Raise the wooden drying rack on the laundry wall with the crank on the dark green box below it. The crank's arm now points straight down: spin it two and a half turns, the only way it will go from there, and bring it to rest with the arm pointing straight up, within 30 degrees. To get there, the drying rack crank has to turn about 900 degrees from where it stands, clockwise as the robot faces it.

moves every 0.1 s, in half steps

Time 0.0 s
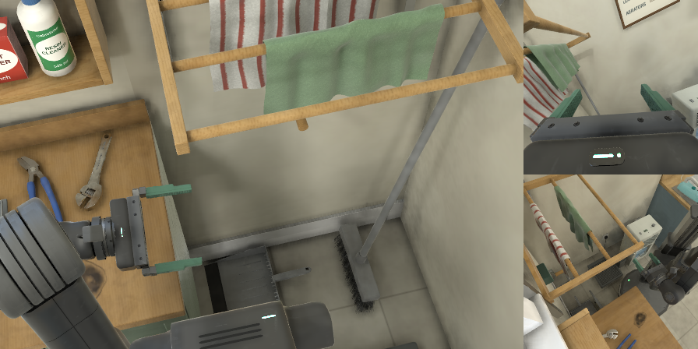C558 R464750385598507517514531406110e429669333

hold
R500504500
R500514500e500514500
R499526498e502528496
R500536497e502540496
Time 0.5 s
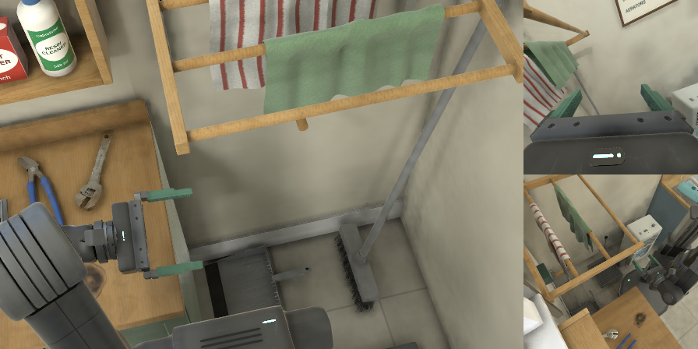C558 R464754385598507517514531406110e429672333

R500546497e496544505
R500554500e489546513
R498548501e494544509
R500542500e498542501
R500540497e502540499
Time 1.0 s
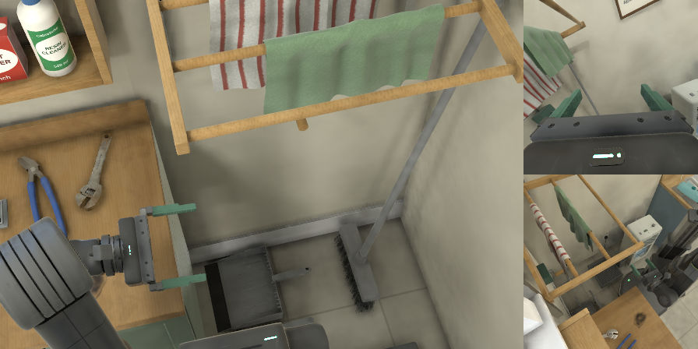C558 R464767385598507517514531406110e427684335

R500538497e502540496
R500538500e502540496
R500540500e500542500
R500540500e500542500
R499540498e500542500
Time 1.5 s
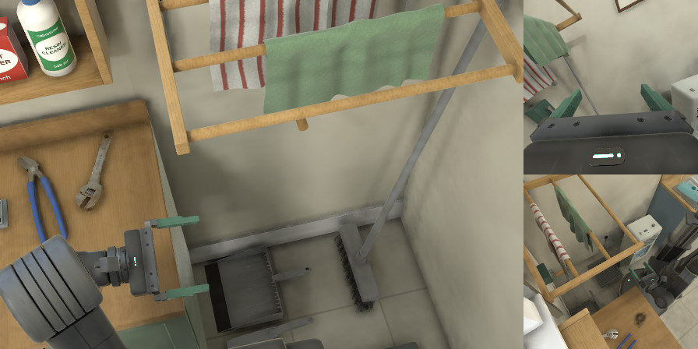C558 R464778385598507517514531406110e428695335

R499540498e500542500
R499540498e500542500
R500536500e504540495
R500528500e511538487
R502514499e509524489
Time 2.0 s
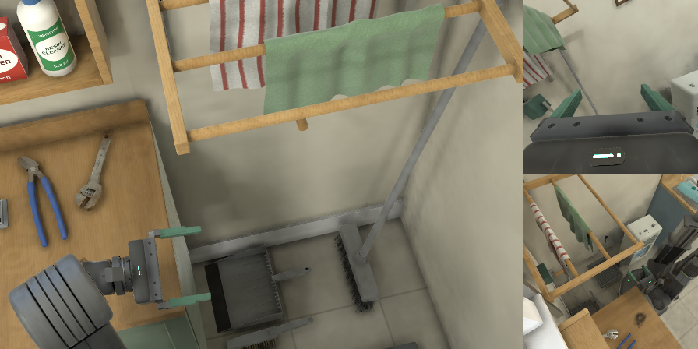C558 R464787385598507517514531406110e428706334

hold
hold
R499502498
hold
hold
R506504508498498504500
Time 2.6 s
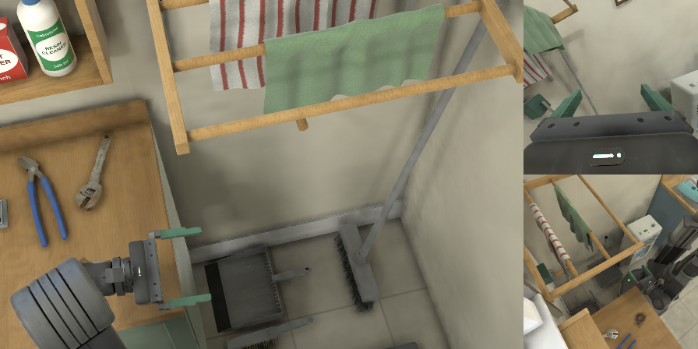C558 R464787385598507517514531406110e429707333

R513510522494492509500
R521516537489488515500
R529520548483482522500
R532524556479480522500
R531524554478478521500
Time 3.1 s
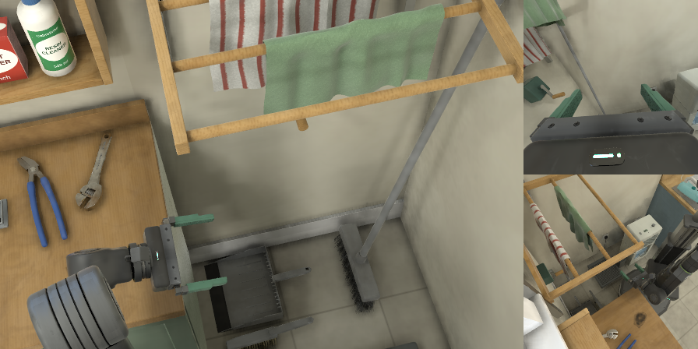C558 R470792395593524527522522405110e435706330

R530526552478476521500
R530526550478476521500
R530528550477476519500
R529528548476474517500
R528528546477472516500
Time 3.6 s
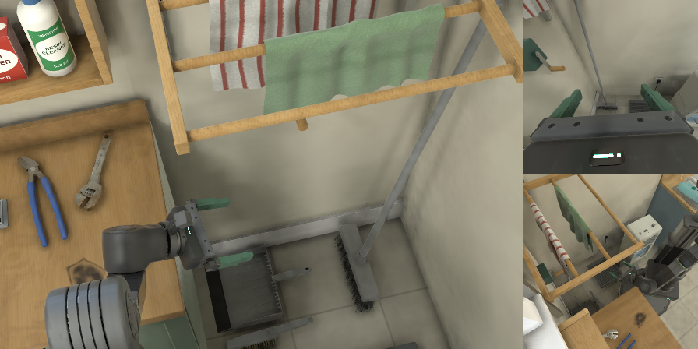C558 R479800409580547537539507408110e440705327

R530528545480472517500
R530530545480472517500
R530530545483470517500
R529528548484468516500
R530526550487468516500
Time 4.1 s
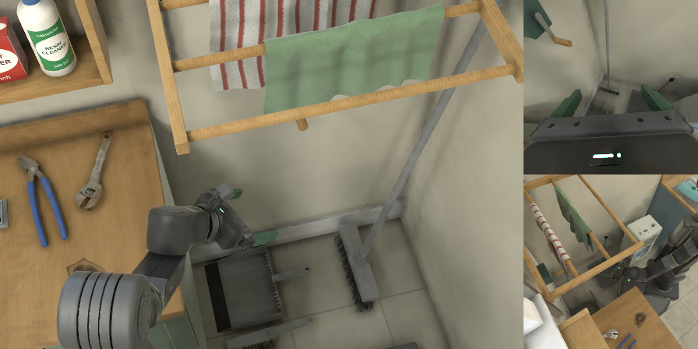C558 R487807422560565547562499421110e443706331

R530526550490466514500
R533524550495464513500
R534520552498464511500
R534518552503464510500
R532514548504468509500e535514542
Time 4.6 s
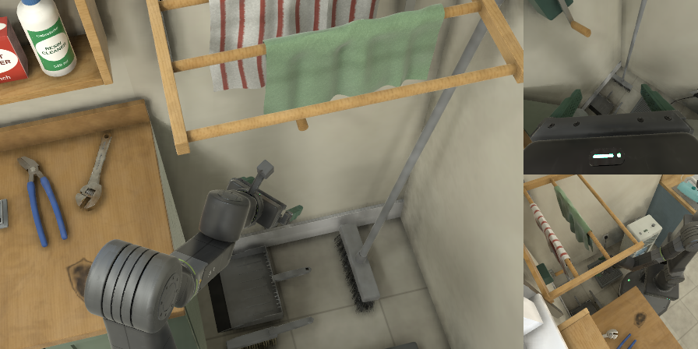C558 R496814436535573559584504445110e452708342

R529510541506472505500e527514537
R523506540510474503500e532514534
R529504541511474502500
R535506546514470502500
R536506550517468500500
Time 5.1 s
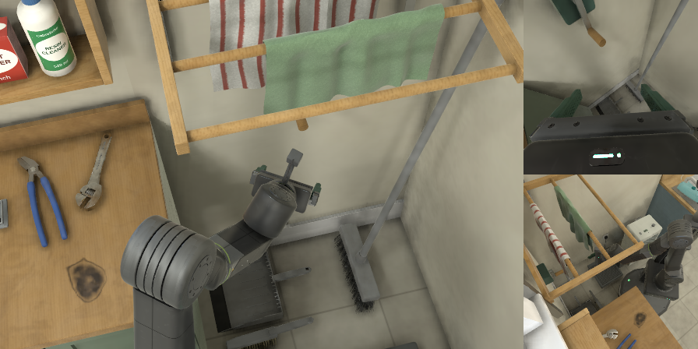C558 R505817448514568572595511470110e462713352

R535506549520468498500
R532506548524470495500
R533508546525472494500
R529510543524472493500
R523510543526472491500
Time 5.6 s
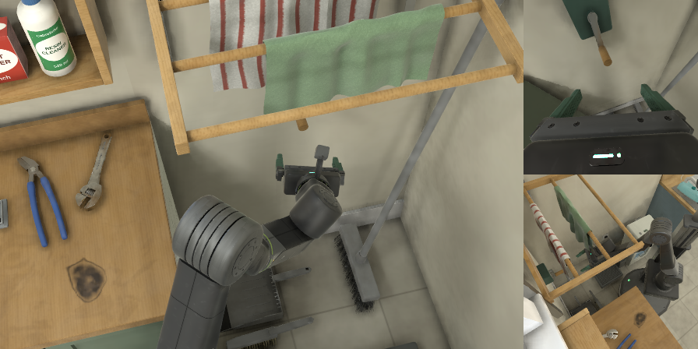C558 R514819461495552585599510500110e477722364

R519512540526476491500
R516514536523478491500
R508514529519482492500
R502512520515486494500
R501506512510492497500
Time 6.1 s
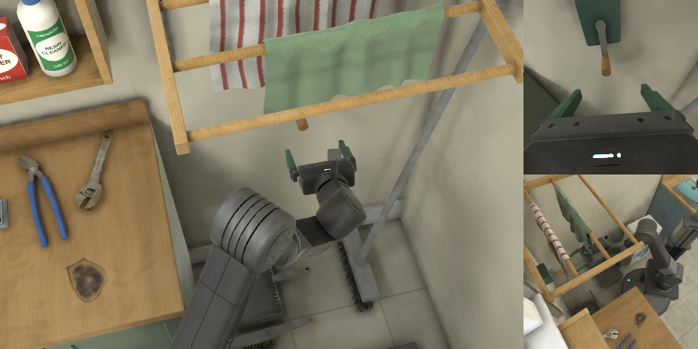C558 R517823470481536591598501520110e488733373

hold
R497498500502500499500
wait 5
R497498500
hold
R497498500
R497498500
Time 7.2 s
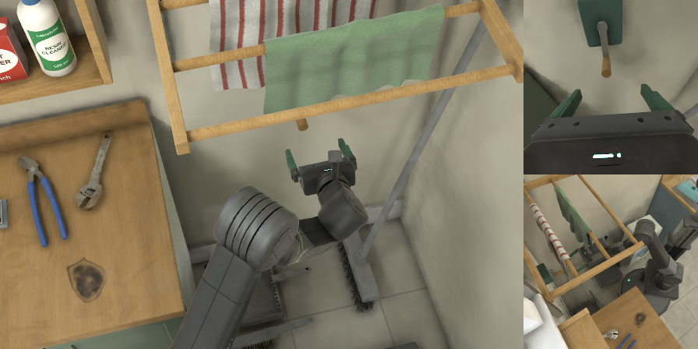C558 R517823471480534592598500522110e488734374

hold
R495500503500500500460
R491506519500500500460
R486512535500500500460
R479516550
R476516559
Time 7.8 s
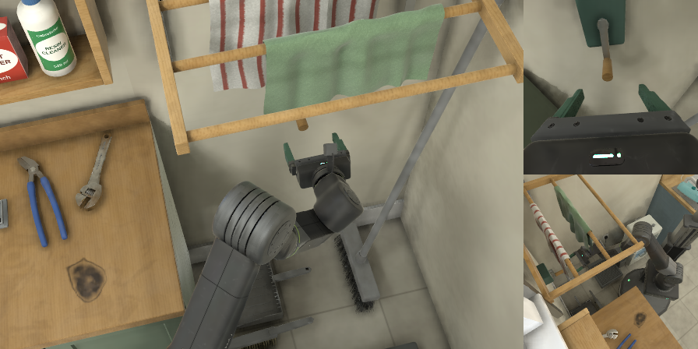C558 R515825478480534592598500522091e487737379

R476512566499500498460
R479508564500500500478
R481504560500500500500
R484502553
R490500537
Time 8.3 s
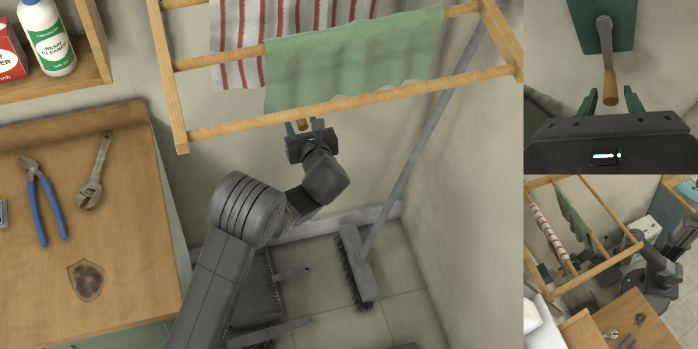C558 R510828495479535591598500522048e484744388

R494500519
R497498507
R498498501
hold
R499498498500500500460
R499498498500500500460
R499498498500500500460
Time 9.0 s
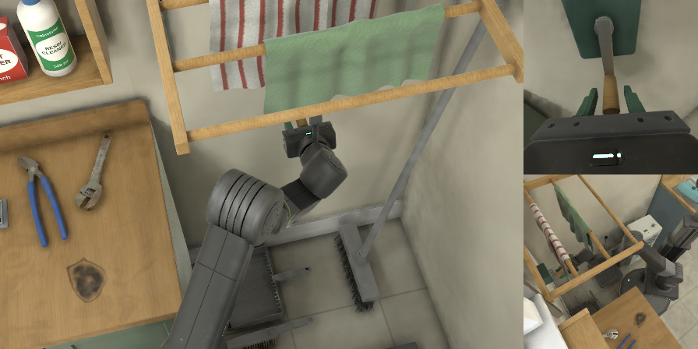C558 R509828497479535592598500522048e483745389

hold
hold
R499498498500500500467
hold
hold
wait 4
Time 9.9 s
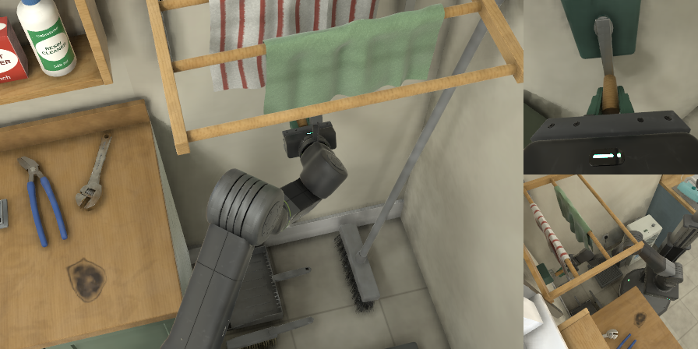C558 R509828497479535592598500522024e484745389

R478496493500500500505
R456494490
R432486484
R423472481
R424454483500500497505
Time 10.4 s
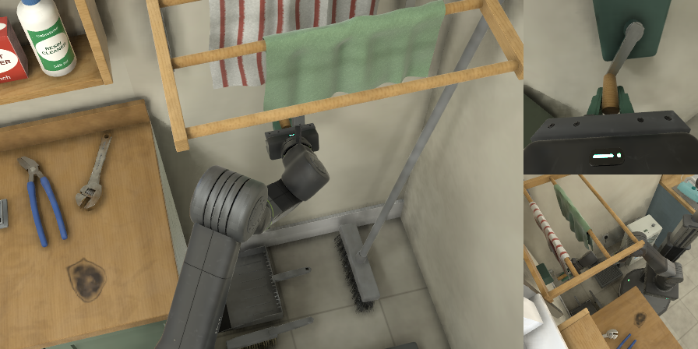C558 R498825495479534592598502522024e477740388

R430436484
R447416488
R468402493
R493388500
R518388504502500496500
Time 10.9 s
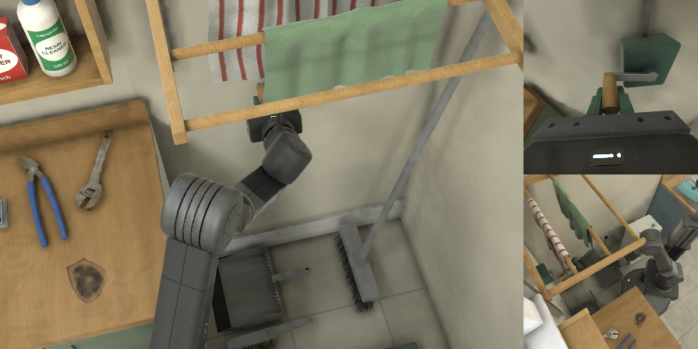C558 R490803493479535591598502522023e468728377

R543394511
R563412516
R580428519
R591454521
R598482524
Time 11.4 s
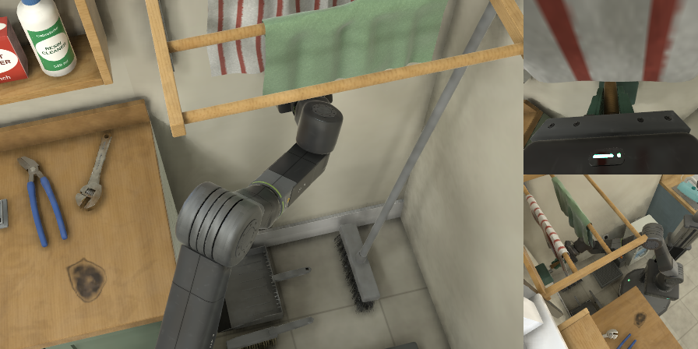C558 R507785497479535591598501522024e475727373

R597506522
R591534521
R582554518
R565574515
R550584511
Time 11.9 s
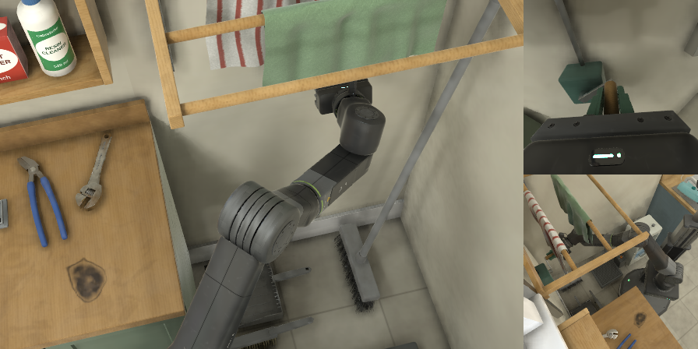C558 R527796501479534591598502522024e489740380

R525598504
R504610499
R478612493
R456602490
R434590483
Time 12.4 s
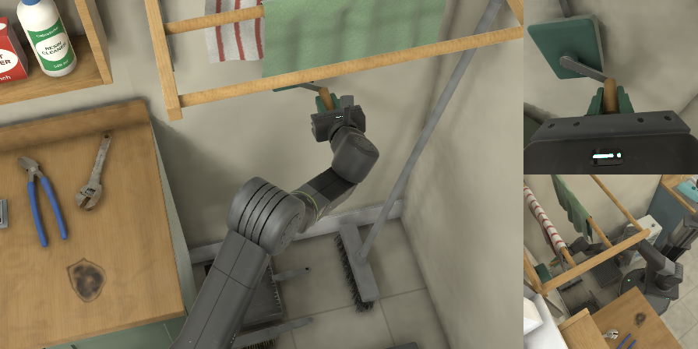C558 R523820501479533592598501522023e492748387

R420574481
R409550479
R402528479
R402502479
R404478480
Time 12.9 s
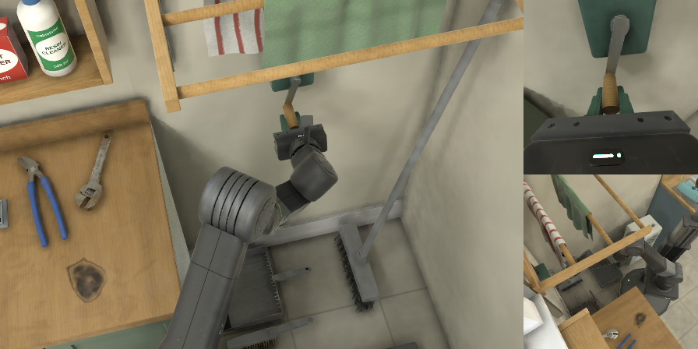C558 R502827496479534592598501522024e480743389

R414452483
R426434486
R446414489
R467404494
R492390499
